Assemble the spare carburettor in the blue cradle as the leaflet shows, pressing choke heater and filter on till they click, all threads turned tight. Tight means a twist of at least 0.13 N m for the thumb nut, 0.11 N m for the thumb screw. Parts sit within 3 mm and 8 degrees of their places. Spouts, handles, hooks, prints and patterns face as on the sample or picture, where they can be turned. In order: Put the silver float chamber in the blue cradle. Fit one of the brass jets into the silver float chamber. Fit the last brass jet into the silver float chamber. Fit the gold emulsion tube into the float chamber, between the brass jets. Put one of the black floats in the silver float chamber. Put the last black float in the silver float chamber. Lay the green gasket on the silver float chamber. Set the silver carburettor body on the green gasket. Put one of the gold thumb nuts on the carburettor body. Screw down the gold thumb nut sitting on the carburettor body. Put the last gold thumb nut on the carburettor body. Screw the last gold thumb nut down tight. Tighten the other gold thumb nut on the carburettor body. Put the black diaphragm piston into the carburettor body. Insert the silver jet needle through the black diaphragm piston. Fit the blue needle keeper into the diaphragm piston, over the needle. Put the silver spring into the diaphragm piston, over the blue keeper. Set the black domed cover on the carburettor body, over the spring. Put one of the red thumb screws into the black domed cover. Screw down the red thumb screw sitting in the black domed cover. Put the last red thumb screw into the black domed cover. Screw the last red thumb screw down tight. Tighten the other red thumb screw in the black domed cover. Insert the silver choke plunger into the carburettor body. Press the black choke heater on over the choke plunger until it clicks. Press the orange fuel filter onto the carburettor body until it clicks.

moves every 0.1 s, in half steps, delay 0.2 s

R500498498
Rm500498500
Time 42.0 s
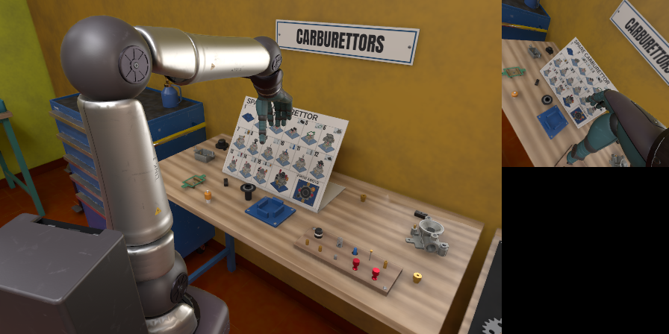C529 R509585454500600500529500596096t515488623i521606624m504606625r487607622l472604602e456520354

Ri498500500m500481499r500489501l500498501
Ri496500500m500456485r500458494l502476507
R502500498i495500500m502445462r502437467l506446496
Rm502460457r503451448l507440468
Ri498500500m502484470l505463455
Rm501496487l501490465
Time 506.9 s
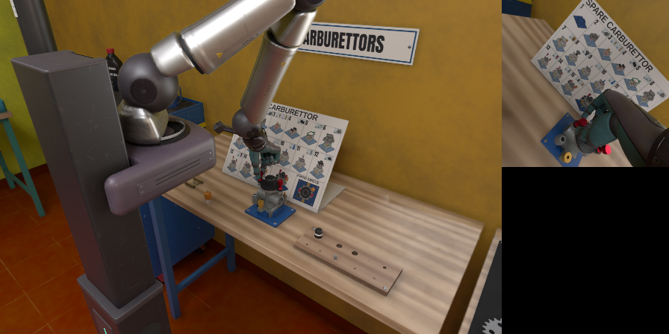C529 R505630478500600500544500590010t515529624i517562625m507545569r490542562l478540556e524500423

Rt491507500i509494500
Rt498508499i503493499
Rt505510499i497490498
Rt509511498i494488496
Rt510507499i495492497
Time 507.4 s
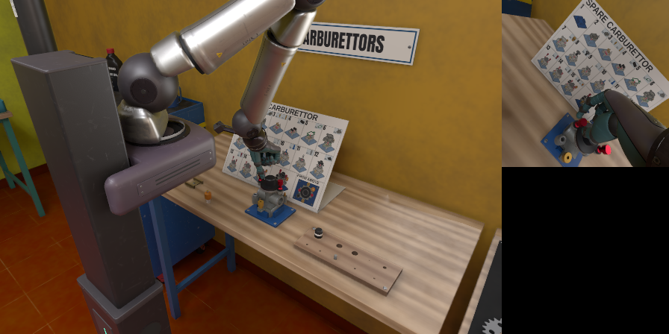C529 R505630478500600500544500590000t505537624i527554624m507545569r490542562l478540556e524500424

hold
hold
Rt510508497i496492496
Rt510508497i495492496
Rt510509497
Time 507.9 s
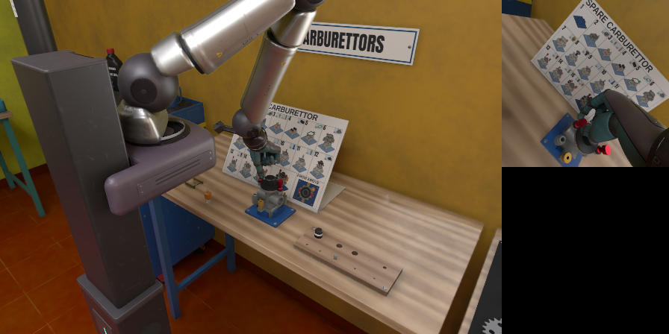C529 R505630478500600500544500590000t508536624i524555625m507545569r490542562l478540556e524500424

Rt510511496i497490496
Ri498489496
hold
Rt503499500i498501500
Rt502497500i499504500
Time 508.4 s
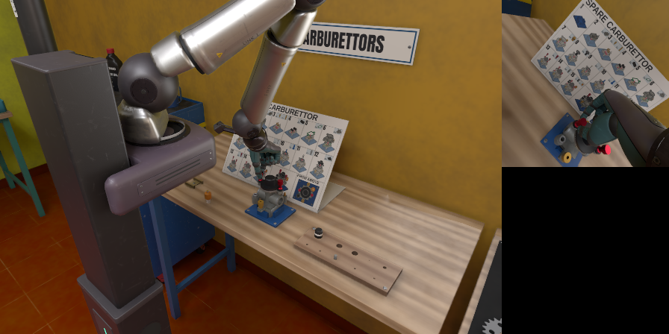C529 R505630478500600500544500590004t515533624i516558625m507545569r490542562l478540556e524500423

Rt501496500i499505500
Rt498497499i502503499
Rt493499500i507501500
Rt488503500i511497500
Rt488506500i510494500
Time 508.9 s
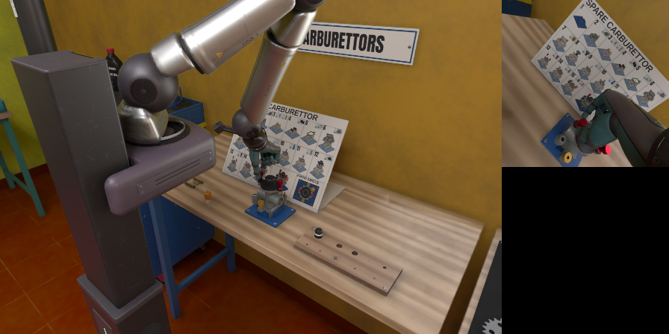C529 R505630478500600500544500590010t513529624i518562625m507545569r490542562l478540556e524500424

Rt494507499i505493499
Rt503509499i499491498
Rt508512498i495489497
Rt509511498i494489497
Rt509506499i495493498
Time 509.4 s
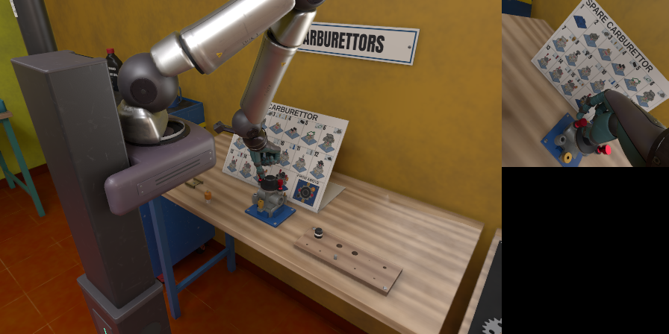C529 R505630478500600500544500590000t505537624i526553624m507545569r490542562l478540556e524500424

Rt510506499i496493497
Rt510507498
Rt510509497i497492496
Ri496491496
Rt509510496i495491495
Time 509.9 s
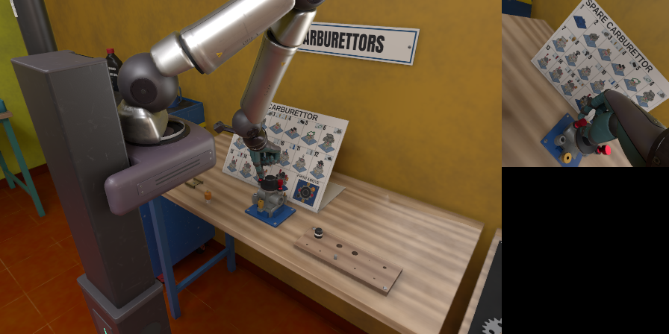C529 R505630478500600500544500590000t509535624i523556625m507545569r490542562l478540556e524500423

Rt509511496i496490496
hold
Rt507513496
Rt502498500i499503500
Rt501495500i499505500
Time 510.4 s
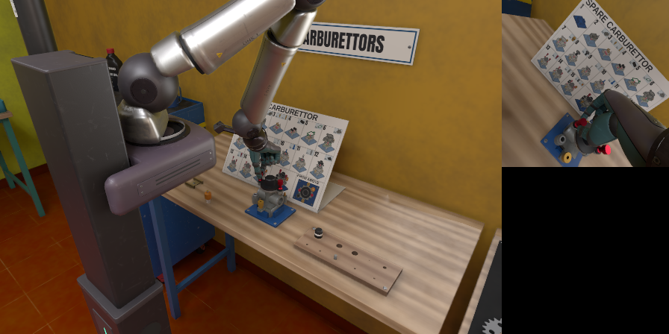C529 R505630478500600500544500590004t515533624i516558625m507545569r490542562l478540556e524500423

Rt500496500i500505500
Rt495498500i505502500
Rt490502500i510498500
Rt487505500i511495500
Rt492507499i508494499
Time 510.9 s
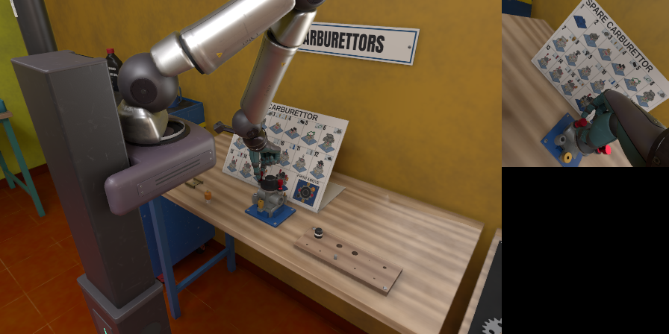C529 R505630478500600500544500590010t511529624i521562625m507545569r490542562l478540556e524500424

Rt499508499i501493499
Rt507510499i496490498
Rt509511498i494488496
Rt509507499i495492497
Rt509506499
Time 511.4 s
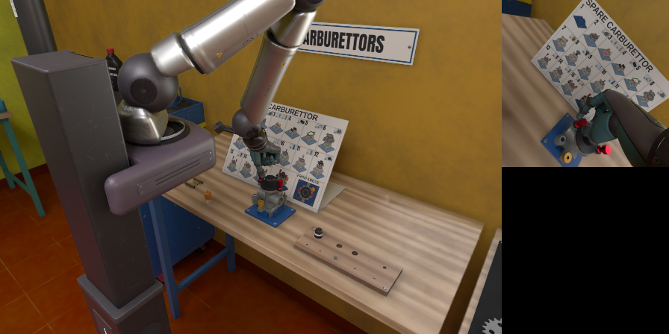C529 R505630478500600500544500590000t506537624i526554625m507545569r490542562l478540556e524500424

hold
Rt510508497i496492496
Rt510509497i496492496
Rt511510497i496491496
Rt510511496i497490496
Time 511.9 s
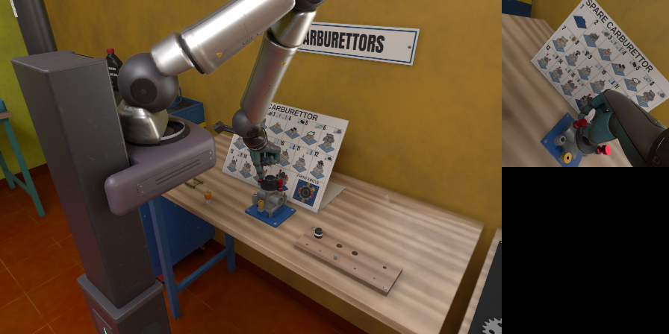C529 R505630478500600500544500590001t509535624i521556625m507545569r490542562l478540556e524500424

hold
R498500498i499489496
Rt503499500i498502500
Rt502496500i498505500
Rt501496500i499505500
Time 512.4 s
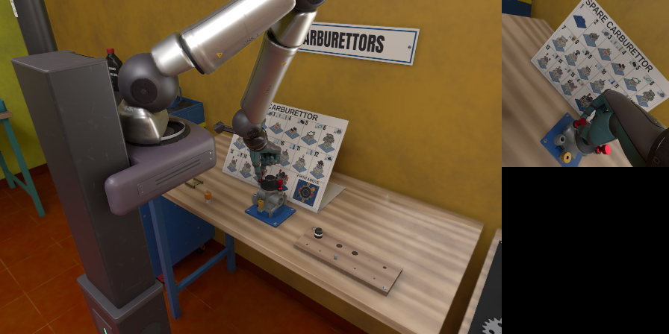C529 R505630478500600500544500590005t515532624i516558625m507545569r490542562l478540556e524500423

Rt498497500i503503500
Rt492500500i508500500
Rt488504500i511496500
Rt489506500i510494500
Rt496508499i504493499
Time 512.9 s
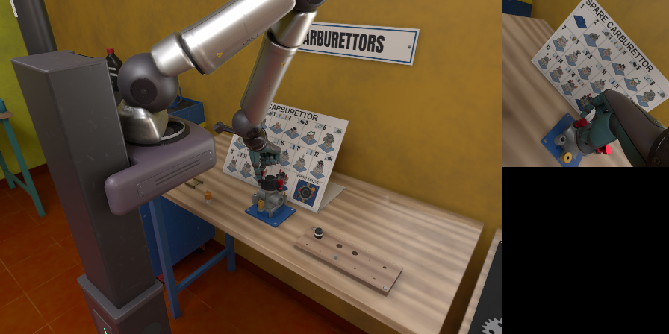C529 R505630478500600500544500590009t508530624i523561625m507545569r490542562l478540556e524500424

Rt504510499i498491498
Rt508512498i494488497
Rt510507499i495491497
hold
Ri496493496
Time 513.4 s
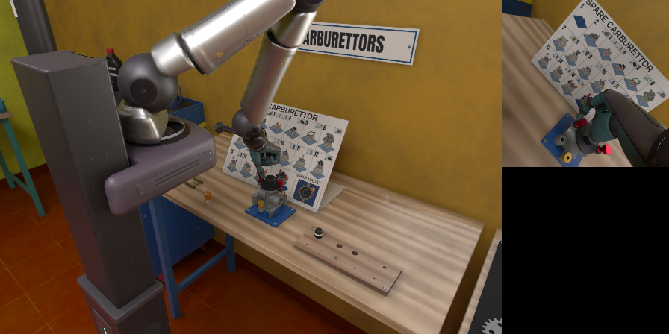C529 R505630478500600500544500590000t506538624i526554625m507545569r490542562l478540556e524500424

Rt509507497i495492496
Rt510508497i495492496
Ri496491496
Rt510511496i497490496
Ri497490496
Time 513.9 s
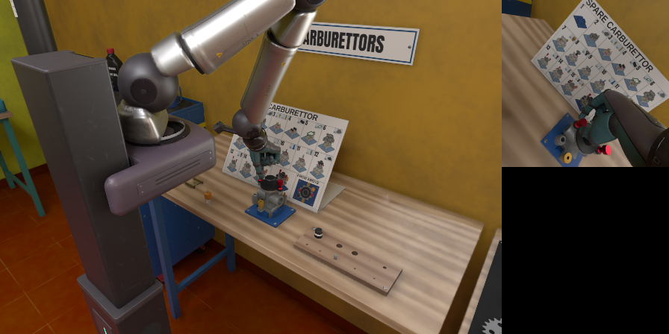C529 R505630478500600500544500590002t510534624i520557625m507545569r490542562l478540556e524500424

Rt508512496
Rt503500500i498501500
Rt502497500i500503500
Rt501496500i499505500
Rt499497499i501504499
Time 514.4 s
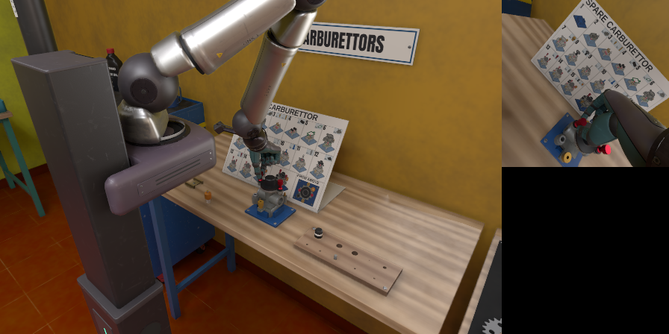C529 R505630478500600500544500590006t515531624i516560625m507545569r490542562l478540556e524500423

Rt494499500i506501500
Rt489503500i510497500
Rt488506500i511494500
Rt493507500i506494500
Rt501508499i500492499
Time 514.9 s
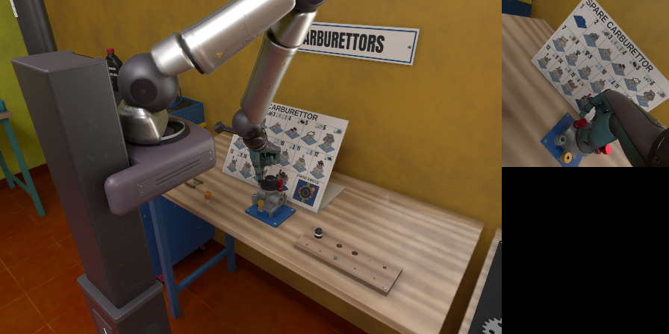C529 R505630478500600500544500590006t505531624i526560625m507545569r490542562l478540556e524500424

Rt507511498i495489497
Rt509511498i494489496
Rt509506499i495492497
Rt509506499i496493497
Rt510507498
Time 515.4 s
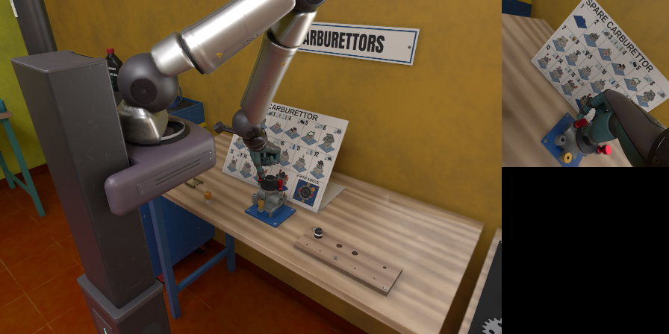C529 R505630478500600500544500590000t506537624i524554625m507545569r490542562l478540556e524500424

Rt510508497i497492496
Rt510509497i496491496
Ri496491496
Rt509511496i496490496
Rt509512496
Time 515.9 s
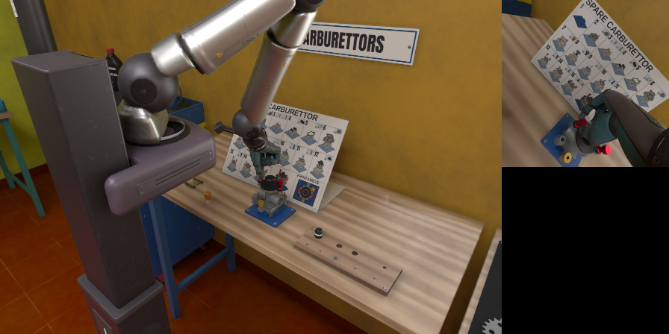C529 R505630478500600500544500590003t511534624i520557625m507545569r490542562l478540556e524500423

hold
Rt502499500i499502500
Rt501496500i499505500
Rt500496500
Rt497497500i504503500
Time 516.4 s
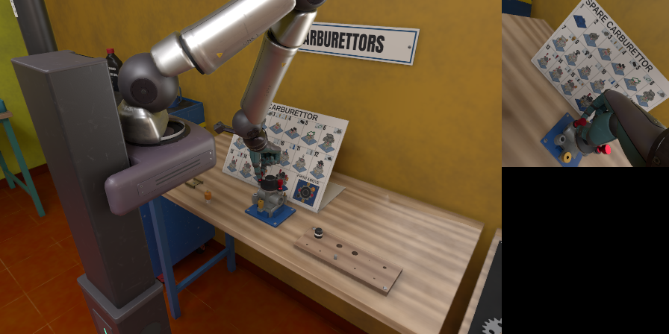C529 R505630478500600500544500590007t515531624i516560625m507545569r490542562l478540556e524500423

Rt491501500i509499500
Rt488505500i512496500
Rt490507499i508494499
Rt497508499i502493499
Rt505510499i497490498
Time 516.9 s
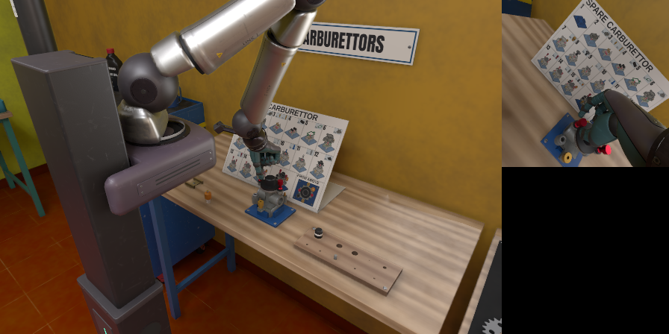C529 R505630478500600500544500590006t505532624i526560625m507545569r490542562l478540556e524500424

Rt509511498i495488497
Rt510506499i495492497
Rt509506499
Rt509506498
Rt509508497i496492496
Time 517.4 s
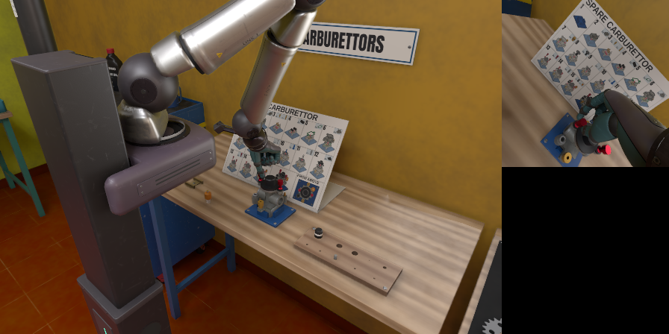C529 R505630478500600500544500590000t506537624i525554625m507545569r490542562l478540556e524500424

Rt510508497i496492496
Rt510509497i495491496
Rt510510496
Rt509511496
Ri500489496
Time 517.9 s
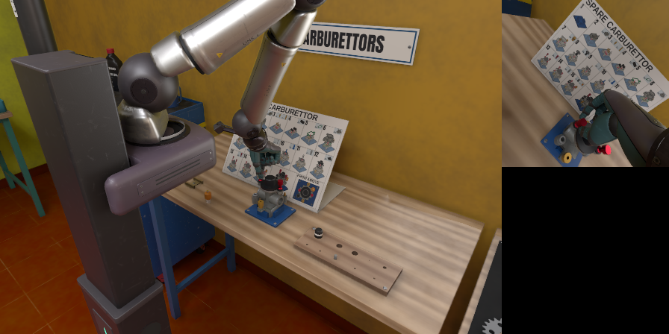C529 R505630478500600500544500590003t512533624i518557625m507545569r490542562l478540556e524500423

Rt503500500i499501500
Rt502497500i498504500
Rt502496500i499505500
Rt499497500i502503500
Rt493499500i507501500
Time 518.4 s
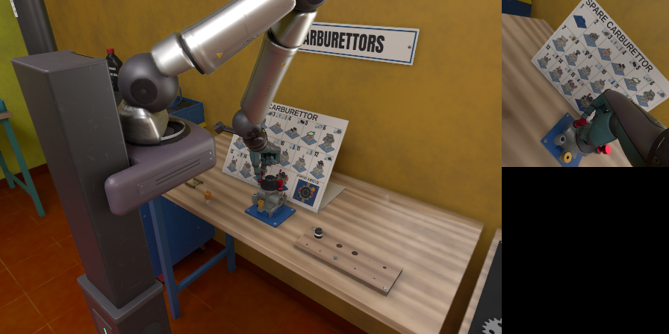C529 R505630478500600500544500590008t516530624i515561625m507545569r490542562l478540556e524500423

Rt488503500i510497500
Rt488506500i510494500
Rt494507499i505493499
Rt503509499i499491498
Rt508512498i495489497
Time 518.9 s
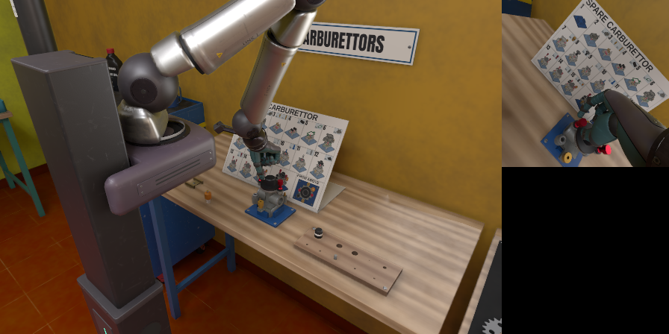C529 R505630478500600500544500590003t503533624i528557625m507545569r490542562l478540556e524500424

Rt509511498i495489496
Rt509506499i495493497
Rt509506499
Rt510507498
Rt510508497i496492496
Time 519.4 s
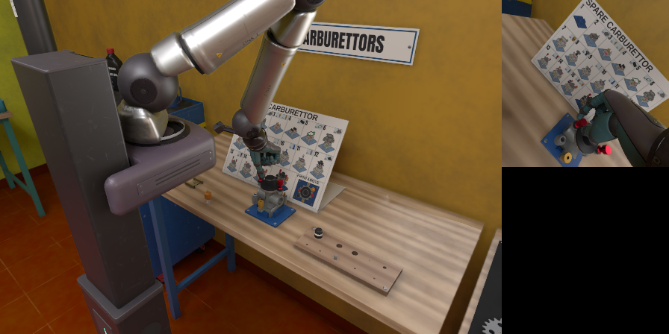C529 R505630478500600500544500590000t507536624i524555625m507545569r490542562l478540556e524500424

Rt510509497i496491496
Rt510510496i496490496
Ri497490496
Rt508512496
R498500498
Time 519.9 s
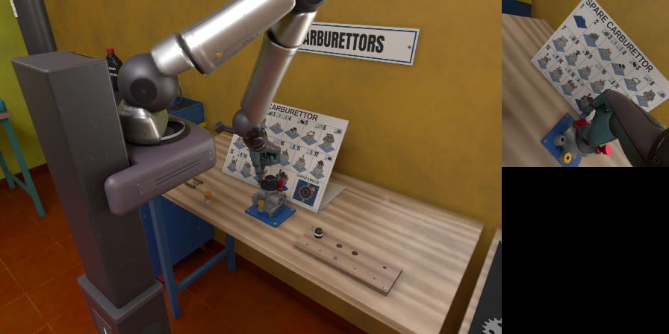C529 R505630478500600500544500590004t513533624i518557625m507545569r490542562l478540556e524500423

Rt502498500i499503500
Rt501496500i499505500
Rt500496500i500505500
Rt495498500i505502500
Rt489502500i509499500
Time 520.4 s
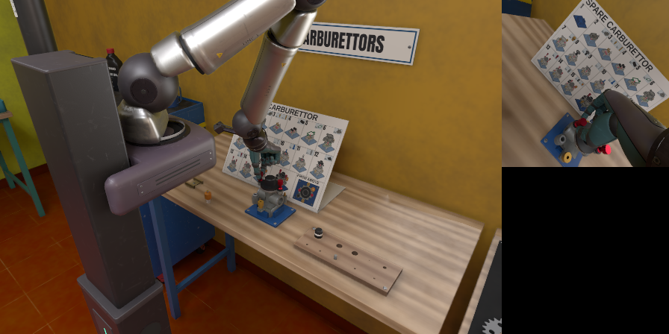C529 R505630478500600500544500590008t516530624i516561625m507545569r490542562l478540556e524500423

Rt487505500i511495500
Rt492507500i508494500
Rt500508499i502492499
Rt507511498i496490497
Rt509511498i494488496
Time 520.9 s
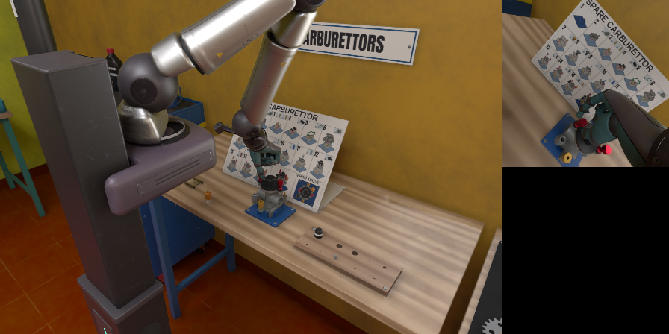C529 R505630478500600500544500590001t504535624i528556625m507545569r490542562l478540556e524500424

Rt509506499i495492497
Rt509506499
Ri496493497
Rt510508497i496492496
Ri495492496
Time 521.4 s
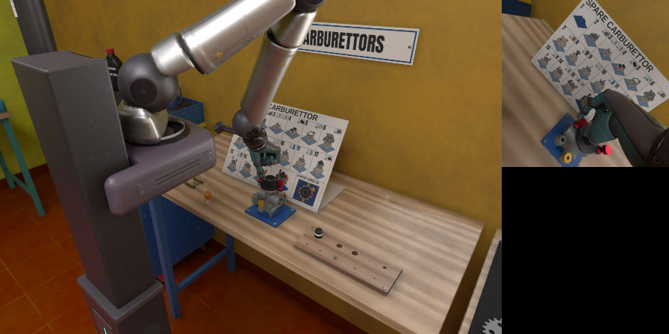C529 R505630478500600500544500590000t507536624i524555625m507545569r490542562l478540556e524500424

Rt510510496
Rt509511496i496490496
Rt508512496
Rt507513496
Rt503499500i500502500
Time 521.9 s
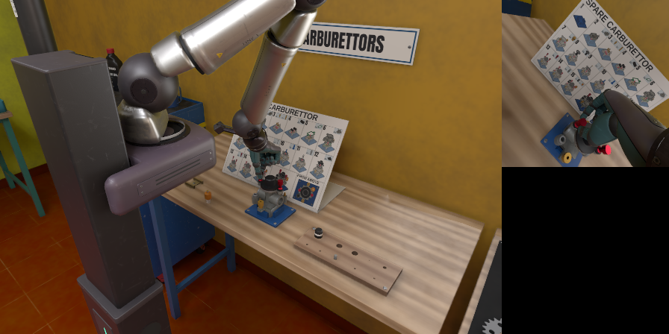C529 R505630478500600500544500590004t514533624i516557625m507545569r490542562l478540556e524500423

Rt502496500i499505500
Rt501496500i499505500
Rt497497500i502503500
Rt492500500i508500500
Rt488504500i511496500
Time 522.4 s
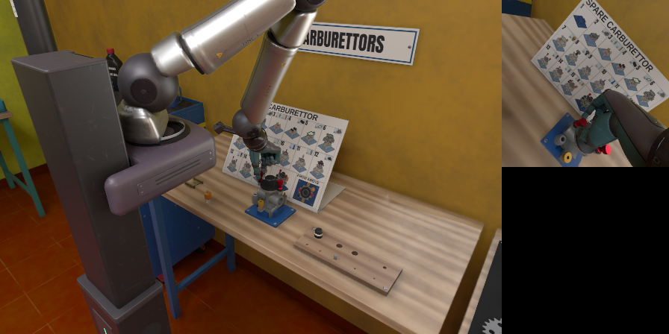C529 R505630478500600500544500590010t515529624i516562625m507545569r490542562l478540556e524500423

Rt489506500i510494500
Rt496508499i504493499
Rt504510499i498491498
Rt508512498i494489497
Rt510507499
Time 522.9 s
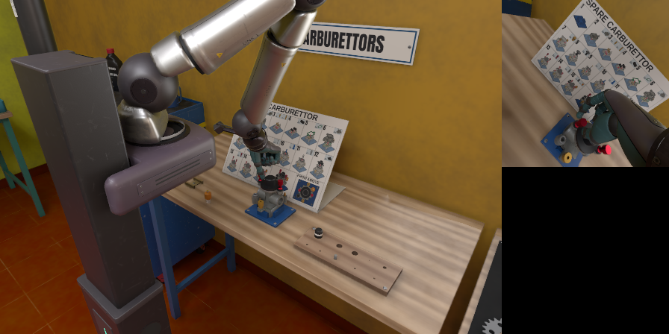C529 R505630478500600500544500590000t505537624i527554624m507545569r490542562l478540556e524500424

hold
Rt509506498i496492496
Rt509507498
Rt510508497i496492496
Rt510509497i496491496
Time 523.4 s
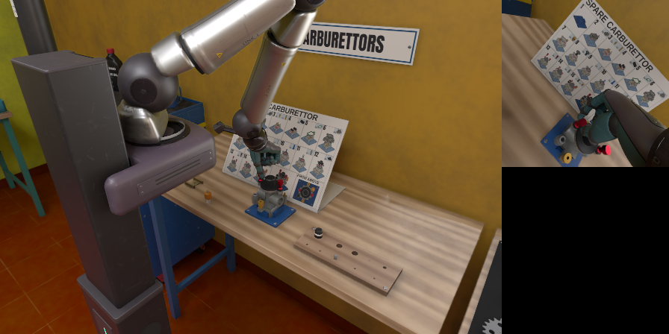C529 R505630478500600500544500590000t507536624i523555625m507545569r490542562l478540556e524500424

Rt510510496i496491496
Rt510511496i497490496
Rt509512496
Rt505500500i499501500
Rt503497500i499504500
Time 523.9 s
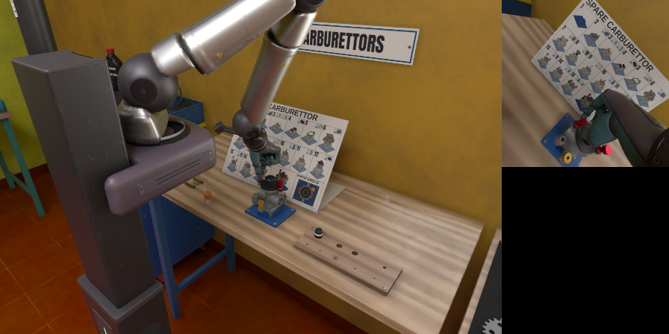C529 R505630478500600500544500590004t513533624i516557625m507545569r490542562l478540556e524501423

Rt503496500i499505500
Rt500497500i501504500
Rt494499500i506501500
Rt489503500i510497500
Rt488506500i511494500
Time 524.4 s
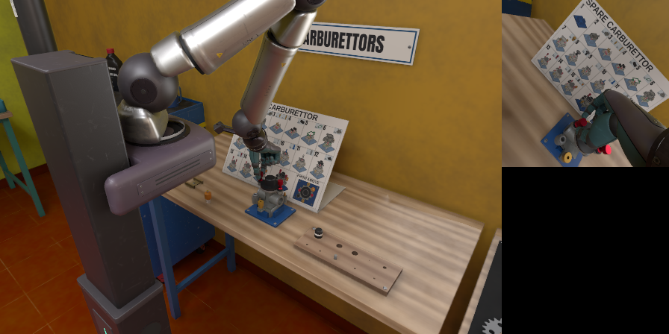C529 R505630478500600500544500590010t514529624i518563625m507545569r490542562l478540556e524500424

Rt493507500i506494500
Rt501508499i500492498
Rt507511498i495489497
Rt509511498i494489497
Rt509506499i495492497
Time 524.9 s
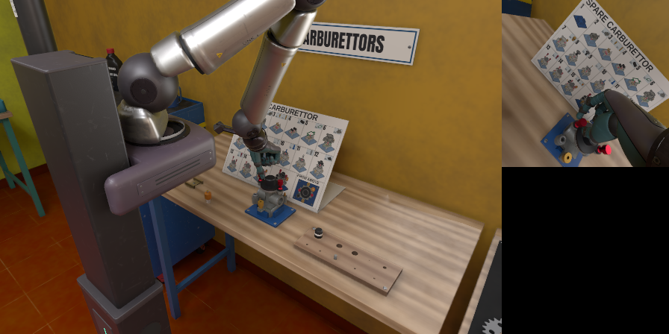C529 R505630478500600500544500590000t505537624i526554624m507545569r490542562l478540556e524500424

Rt509506499i496493497
Rt510507498
Rt511508497i497492496
Ri496492496
Rt512509497i496492496
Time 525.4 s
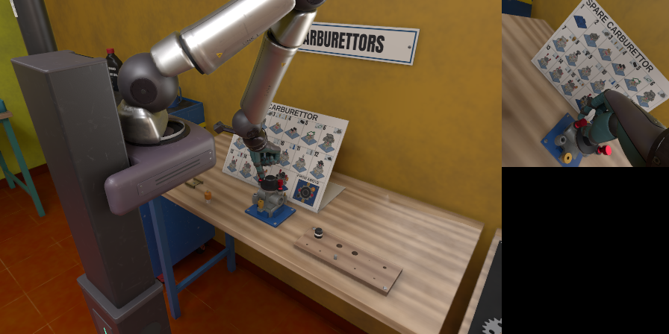C529 R505630478500600500544500590000t506536623i523555625m507545569r490542562l478540556e524500424

Ri496491496
Rt512510497
hold
Rt509508497i500493497
Rt509500499i499500499
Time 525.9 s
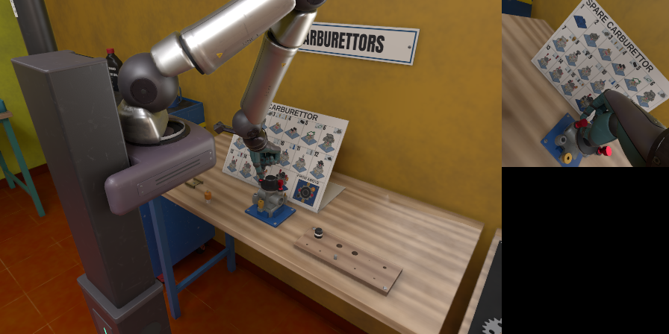C529 R505630478500600500544500590002t508534623i517557625m507545569r490542562l478540556e524500423

Rt509495500i498506500
Rt506495501
hold
Rt500498500
Rt499499500
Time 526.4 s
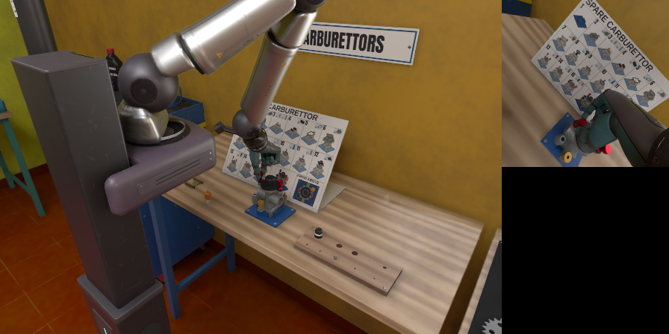C529 R505630478500600500544500590010t516529624i515562625m507545569r490542562l478540556e524500423

Rt500501500
Rt500501501i500501501m500500502r500499501
Rt499501501i500502501m499499504r500500502l500499503
Rr500500502l501498503
Rm499499503r500500502l501499503
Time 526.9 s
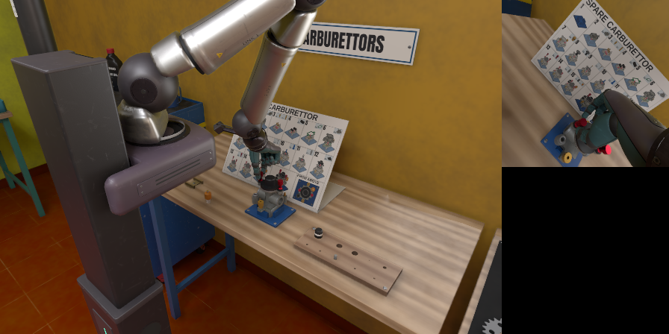C529 R505630478500600500544500590011t516529624i515564625m507545571r490541563l478540557e524500424

hold
hold
Rt500497501i499505501r500500501
Rt499485502i499514502
Rt500471501i499529501r500499501
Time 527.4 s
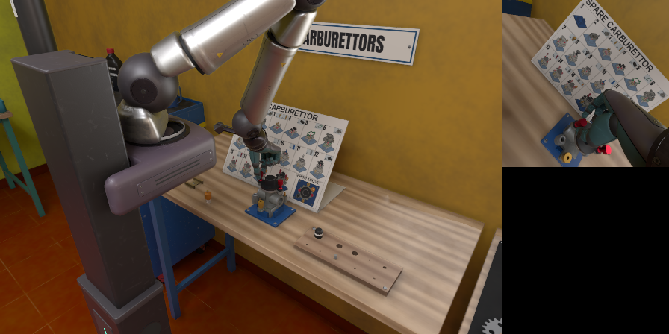C529 R505630478500600500544500590010t515529625i515565626m506544574r490541565l479539559e524500424

Rt500467498i499528499
Rt501477497i501522497
Rt500485497i501513497
Ri501508498
hold
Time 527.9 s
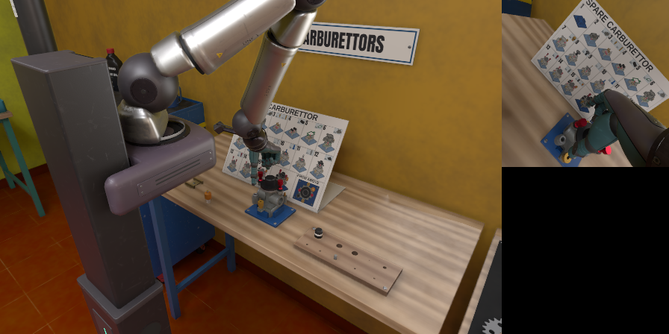C529 R505630478500600500544500590066t515492624i515602625m506544574r490540566l479539560e524500424

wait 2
Rt500506501i499497501
R499498496t500516501i499488501
R499500494t500516499i500488501
R499502494t500512494i500489496
R497504497t500511487i500490488
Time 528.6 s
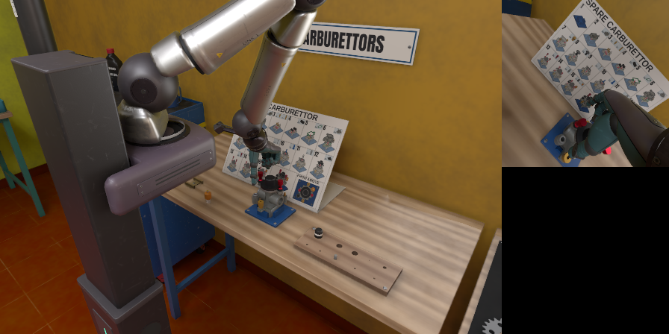C529 R505630478500600500544500590052t515502624i515593626m506544574r490540566l479539560e524500423

R498506500t501510485i501488483
R498506500t501512489i501490487
R500506498t502512494i502490494
R500504498t501509498i501490499
R500504498t501503499i501494499
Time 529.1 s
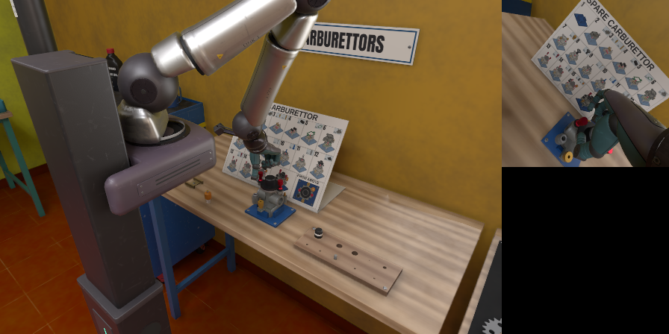C529 R505632477500600500544500590024t516520607i516575608m506544574r490540566l479539560e525502423

R498504498i501496500
R498504498t500499500
R498504498t500502500i500498500
R498504498t499500500
R498504498t500502499i500496499m500500499r500500499l500500499
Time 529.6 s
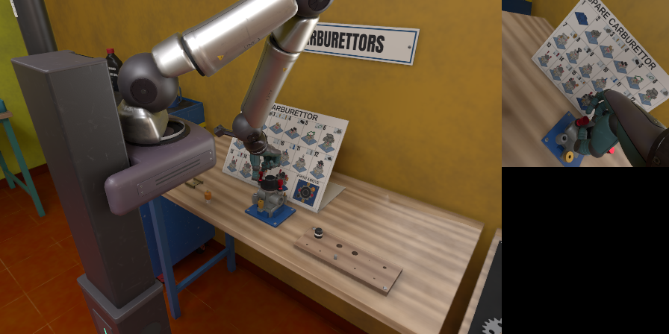C529 R505633477500600500544500590017t517523607i518568608m506544574r490540566l479539560e525503424

Rt500502500i500500499m501500500r500500501l500501500
R500502498t500502499i500498499r499500500
R500502498t500501500i500501500m500500501r500500501l500500501
hold
R498502498
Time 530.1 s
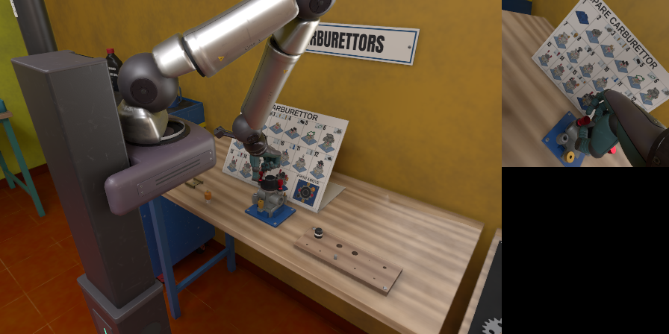C529 R505634477500600500544500590014t517526606i517566607m507544574r490540566l479540560e526504424

R498502498
hold
hold
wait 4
R498498498502500502500
Rt500505500i500496500
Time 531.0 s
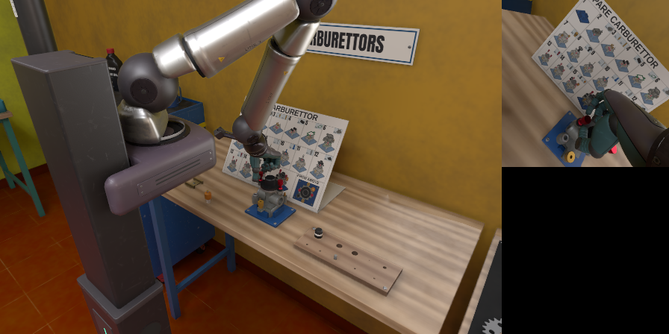C529 R505634477500600500544500590014t517527606i518567607m506544575r490540566l479539560e526505424

hold
Ri500495500
Ri501495500
Rt501502500i501495500
Ri500498500
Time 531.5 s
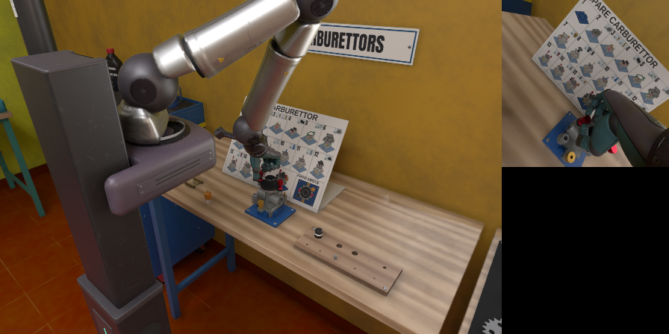C529 R505634477500600501544500590006t517532606i518561608m506544575r490540566l479539560e526505423

Rt500503500i499501500
Rt501507496i502491495m500500498r500500498l500500498
Rt502516491i504482489m500500497r500500497
Rt503522485i505477483m500500497l501500497
Rt503522486i505477484m500500497r500500497
R498498498500510500500t503523485i505476483m500500497r500500497l501501497
